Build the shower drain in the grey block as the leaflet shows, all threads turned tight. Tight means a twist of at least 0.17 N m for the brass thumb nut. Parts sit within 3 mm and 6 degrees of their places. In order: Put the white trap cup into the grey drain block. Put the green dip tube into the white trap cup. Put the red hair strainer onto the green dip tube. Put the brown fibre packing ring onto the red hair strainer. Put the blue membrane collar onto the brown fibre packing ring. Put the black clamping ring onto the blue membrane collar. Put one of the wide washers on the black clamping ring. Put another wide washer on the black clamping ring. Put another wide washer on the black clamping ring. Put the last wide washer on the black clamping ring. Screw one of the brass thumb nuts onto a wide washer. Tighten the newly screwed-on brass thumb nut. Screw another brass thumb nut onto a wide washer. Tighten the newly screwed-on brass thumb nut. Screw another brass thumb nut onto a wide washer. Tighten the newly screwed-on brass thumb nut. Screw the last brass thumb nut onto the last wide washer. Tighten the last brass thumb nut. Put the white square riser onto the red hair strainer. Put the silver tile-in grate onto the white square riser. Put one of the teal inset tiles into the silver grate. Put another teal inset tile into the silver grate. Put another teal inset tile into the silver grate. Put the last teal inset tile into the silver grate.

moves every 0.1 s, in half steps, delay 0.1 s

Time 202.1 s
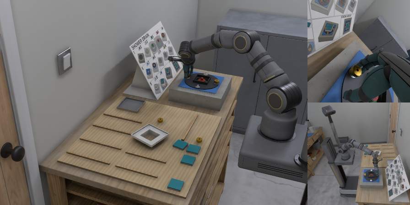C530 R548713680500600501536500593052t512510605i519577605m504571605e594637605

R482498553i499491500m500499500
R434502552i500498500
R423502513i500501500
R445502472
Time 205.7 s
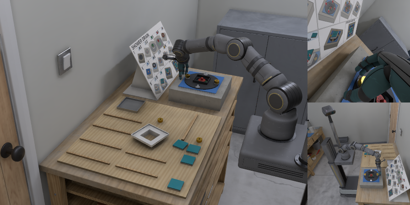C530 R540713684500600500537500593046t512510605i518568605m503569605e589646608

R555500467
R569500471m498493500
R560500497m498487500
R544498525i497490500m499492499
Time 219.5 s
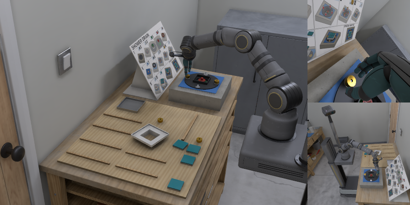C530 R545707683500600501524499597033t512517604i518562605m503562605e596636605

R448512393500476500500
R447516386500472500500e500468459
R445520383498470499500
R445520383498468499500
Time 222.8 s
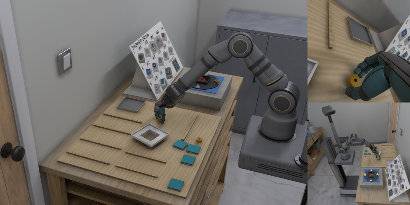C530 R511731608500600500459500591033t512517604i518562605m503562605e583631583

Rt500503500i500498500m500497500
Rt500505500i500496500m500495500
Ri500496500m500495500
Rt500504500i500496500m500495500
Rt500504500i500496500m500495500
Rt500504500i500496500m500495500
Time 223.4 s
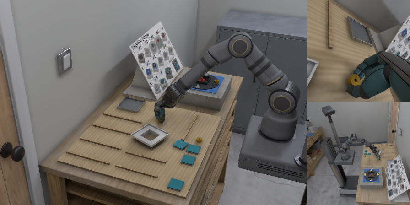C530 R511731608500600500459500591023t512521604i518558605m504556605e583631583

Rt500501500i500496500m500495500
Rt500502499i500499499m500499499
Rt501508498i500497499m500499499
Rt501513496i500495498m500498498
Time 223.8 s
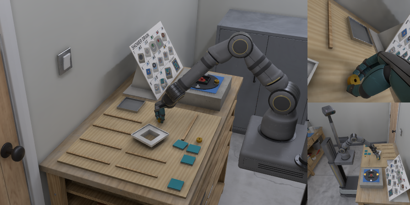C530 R511731608500600500459500591020t512522605i518555605m503553606e583631583

Ri500494499
Rt501511497i500493498m500495498
Ri499492498
hold
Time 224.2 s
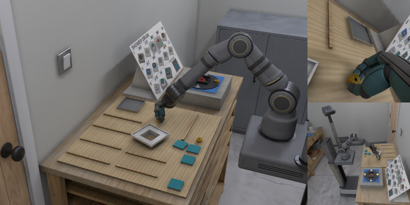C530 R511731608500600500459500591018t513525604i518555605m503554605e583631583

hold
R502494501
R502488501
R500480500
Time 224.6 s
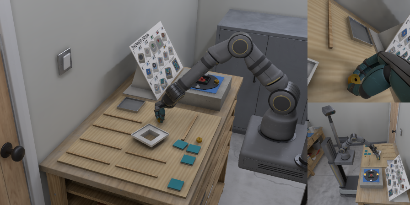C530 R511731608500600500459500591017t513524604i517555605m503553605e583631583

R501472503
R507466509500498500500
R519460521500494500500
R539456545500486500500
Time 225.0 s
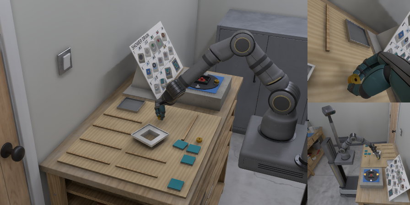C530 R512727609500600500459500591017t513524604i517555605m503553605e585629583

R561456567500476500500
R578460588500466500500
R587464596500458500500
R591466598500454500500
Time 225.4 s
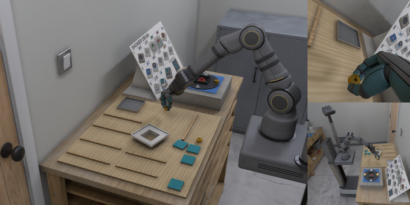C530 R520719619500600500448500585017t513524604i517555605m503553605e595622584

R589470597498454499500
R584472593500456500500
R579472590500456500500
R582470594502456501500e621526582
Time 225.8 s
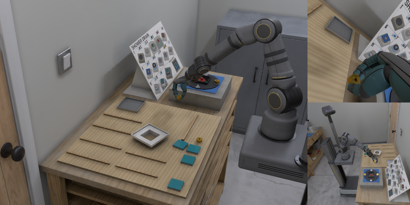C530 R535714635500600499427501568017t513524604i517555605m503553605e609618590

R586468600502456501500e635546586
R587468598501460503500
R581474591501466503500
R565488571500476500500
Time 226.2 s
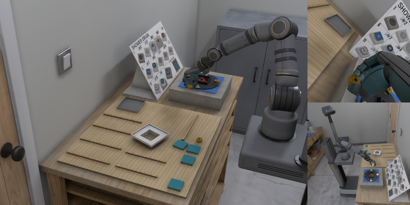C530 R547710649501600500413501550017t513524604i517555605m503553605e631625604

R543504547500486500500t500510498i500492498m501497499
R520512524
hold
R501504503
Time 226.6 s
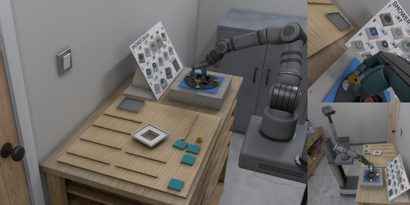C530 R558709661500600499407500538018t512524604i517555605m503553605e642633611

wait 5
R498498499
hold
hold
R498500499t501512497i500493498
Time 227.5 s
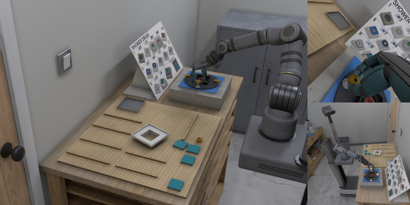C530 R558709661500600499407500538018t512524604i518554605m504553605e642633611

hold
hold
hold
R498502499
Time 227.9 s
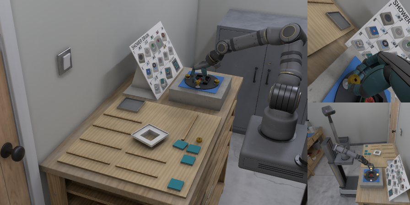C530 R558709661500600499407500538018t512524604i518554605m504553605e641633611

R498504499
R498506499t502511497
R500508500
R500510500
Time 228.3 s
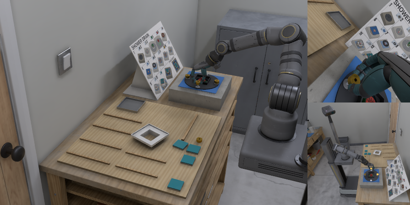C530 R558710661500600499407500538018t512524604i518554605m504553605e641633611

R500512500
R500512500
R498508499
R498504499
